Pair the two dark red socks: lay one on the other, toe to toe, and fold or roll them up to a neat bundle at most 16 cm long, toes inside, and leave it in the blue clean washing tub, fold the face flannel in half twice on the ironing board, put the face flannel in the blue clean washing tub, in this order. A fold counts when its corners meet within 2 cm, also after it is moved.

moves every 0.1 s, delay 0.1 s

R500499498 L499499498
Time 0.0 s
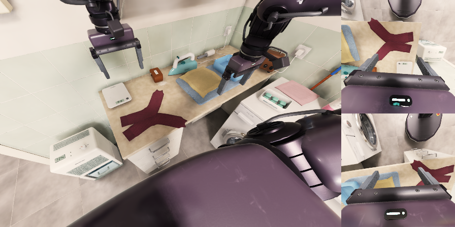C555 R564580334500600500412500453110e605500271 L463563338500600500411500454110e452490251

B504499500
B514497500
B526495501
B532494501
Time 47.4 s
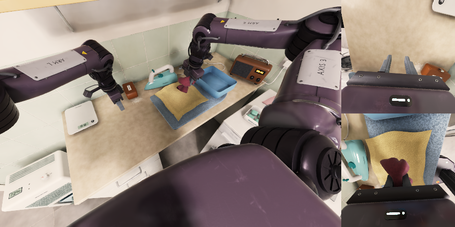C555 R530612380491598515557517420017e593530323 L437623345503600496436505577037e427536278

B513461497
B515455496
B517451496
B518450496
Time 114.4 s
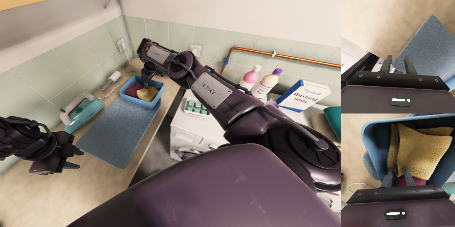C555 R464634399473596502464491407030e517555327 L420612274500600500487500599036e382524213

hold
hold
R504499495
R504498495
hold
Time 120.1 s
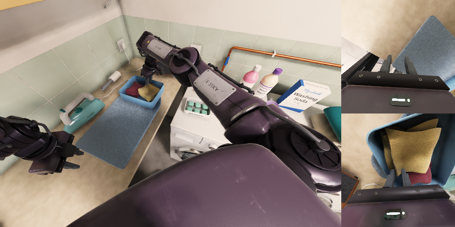C555 R467628401475597507447492416018e518552327 L420612274500600500487500599036e382524213

R490471486503490497500
R488475485504490497500
R490482487504492497500
R495491492502496498500
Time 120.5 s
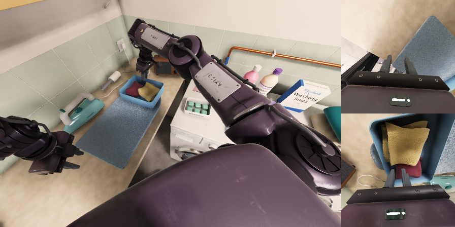C555 R461616398478597508460499409018e517543326 L420612274501600500487500599036e382524213

hold
R503500497
hold
hold
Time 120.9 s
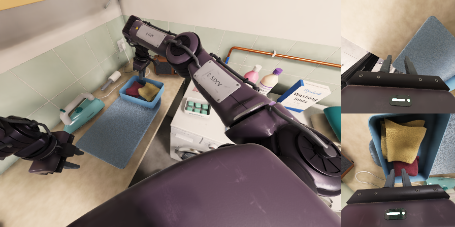C555 R460615397479597509462500408018e516543326 L420612274501600500487500599036e382524213

R508499494499492499500
R513500491499482498500
R519501488499473497500
R525502486498467495500
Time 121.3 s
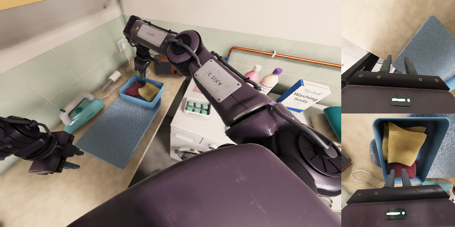C555 R462615395480598505474500403018e518541326 L420612274501600500487500599036e382524213

R527502485498463494500
R527502485499462494500
R528502486500462494500
R528503486501461495500e505495501
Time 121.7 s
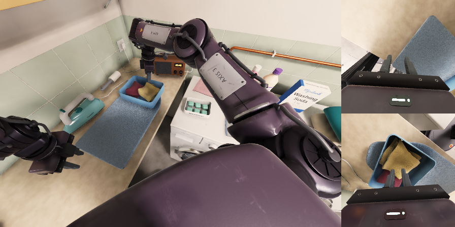C555 R474616389490599493536497407018e523534327 L420612274501600500487500599036e382524213

R528505487502461495500e506497502
R527508488502462495500e512494503
R525510490503464495500e517495504
R521515491503469496500e516501505
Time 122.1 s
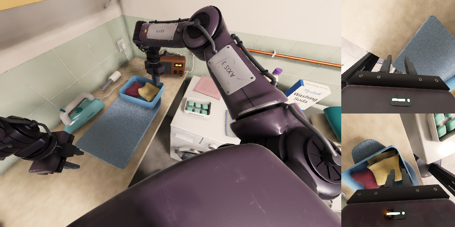C555 R485619384503600494582494443018e531530329 L420612274501600500487500599036e382524213

R513520494502482498500e509509505
R506523497e501517505
R502522499e497520504
R501519499500500500500
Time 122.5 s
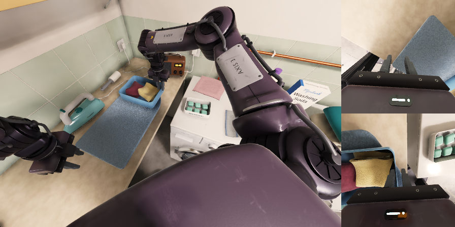C555 R490628383506600497592493462018e534535332 L419612274500600500487500599036e382524213

R501511498
hold
hold
hold
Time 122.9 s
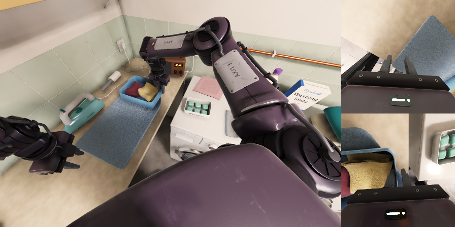C555 R490632383507600497592493463018e534537332 L420612274500600500487500599036e382524213

hold
hold
R501499500
R500499501
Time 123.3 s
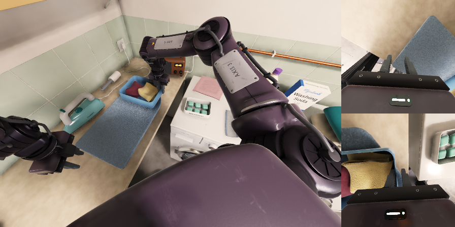C555 R489632383506600497592493462018e534537332 L420612274500600500487500599036e382524213

hold
hold
hold
R501504499
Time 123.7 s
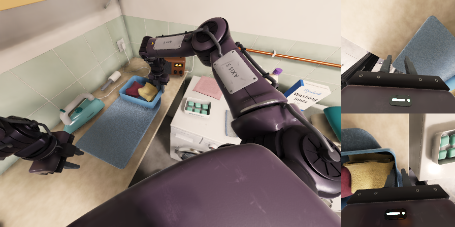C555 R489632383506600497592493463018e533537332 L420612274500600500487500599036e382524213

R501509500
R502511499
R502510499
R502510499e496513501
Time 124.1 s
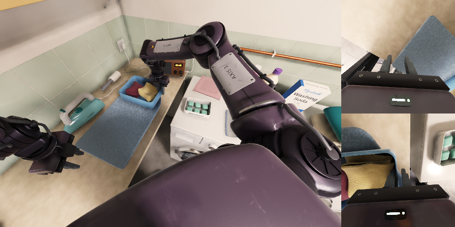C555 R489636384506600497592493463018e533540332 L420612274500600500487500599036e382524213

R502510499e496514501
Re494510499
hold
hold
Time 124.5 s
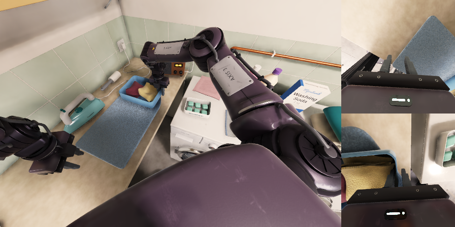C555 R489638384506600498592494462018e532542333 L420612274501600500487500599036e382524214

hold
R503503500
R504501501
R504502503
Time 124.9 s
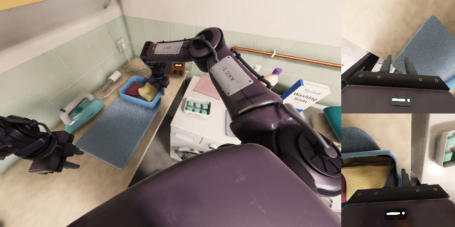C555 R489638385506600498593494463018e532543333 L419612274501600500487500599036e382524214

R505502504
R505502504
R505502504
R504502503
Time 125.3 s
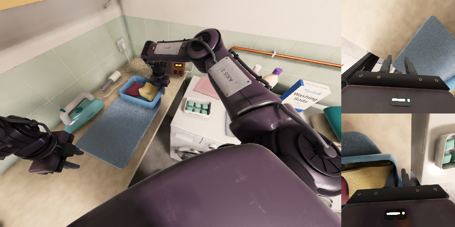C555 R490638387506600497593494463018e531544332 L420612274500600500487500599036e382524213

R504502502
hold
hold
hold
R502501500
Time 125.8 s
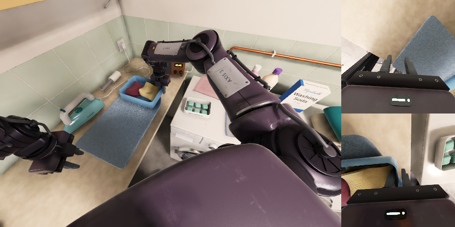C555 R491638388506600497592493463018e530544332 L420612274500600500487500599036e382524213

R502501502
R501501502
R501501502
hold
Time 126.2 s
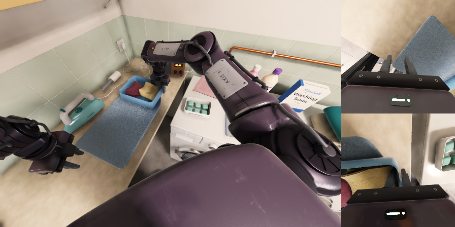C555 R490638389506600497592493463018e529545332 L419612274500600500487500599036e382524213

hold
R502498498
R502492498
R502482498
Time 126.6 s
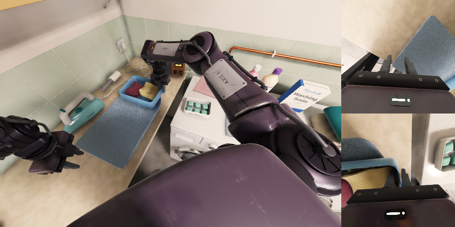C555 R490636389506600497592493463018e528544331 L420612274500600500487500599036e382524213

R501473498
R501469498
R501470496
R497474491
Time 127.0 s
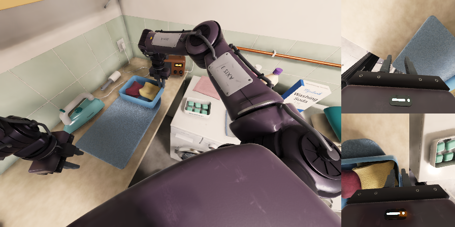C555 R490625389506600498592493463018e529539331 L420612274500600500487500599036e382524213

R492480485
R488488480500501501500
R485494478
R487497480501500501500
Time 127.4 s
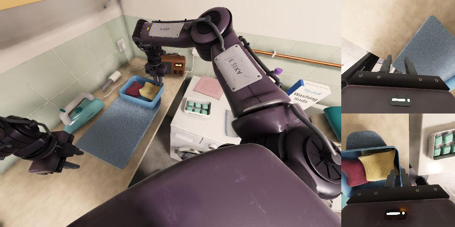C555 R484618382505600498592494462018e532532330 L420612274500600500487500599036e382524213

R491498485
R496499491
hold
hold
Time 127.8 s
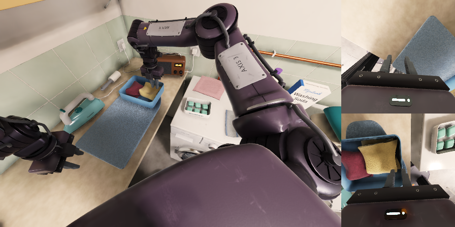C555 R481617378505600499592495462018e533531330 L420612274500600500487500599036e382524213

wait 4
R502500498
hold
hold
hold
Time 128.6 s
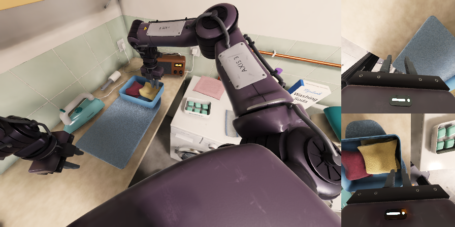C555 R482618378505600499592495462018e534531330 L420612274500600500487500599036e382524213

R502492494500500500527
R502484489
R502477485e504481495
R503475483499500500500e504478493
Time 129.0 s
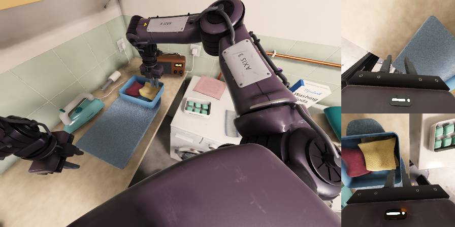C555 R482613375505600499592495462018e536528330 L420612274501600500487500599036e382524213

R503478485e502482493
R502485490e499487494
R501493495e497493496
R501498498
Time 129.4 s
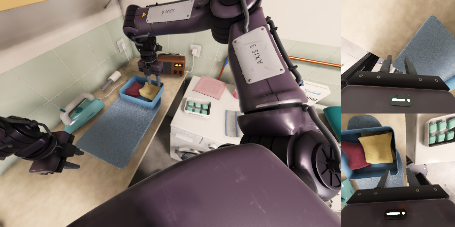C555 R482605370505600498592495462045e538520327 L419612274500600500487500599036e382524213

hold
hold
hold
hold
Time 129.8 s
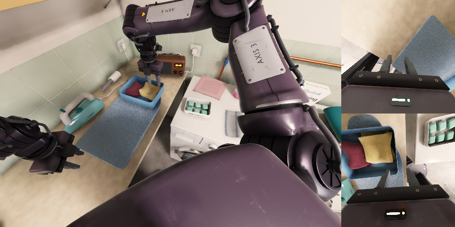C555 R482605369505600498592494462045e538519327 L420612274500600500487500599036e382524213

hold
hold
hold
hold
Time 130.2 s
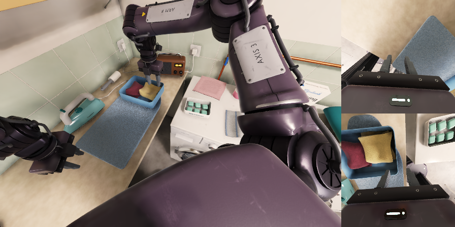C555 R482605369505600498592494462045e538519327 L420612274500600500487500599036e382524213

hold
hold
hold
hold
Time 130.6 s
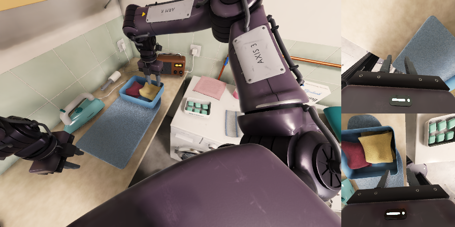C555 R482605369505600498592494462045e538519327 L420612274500600500487500599036e382524213

done
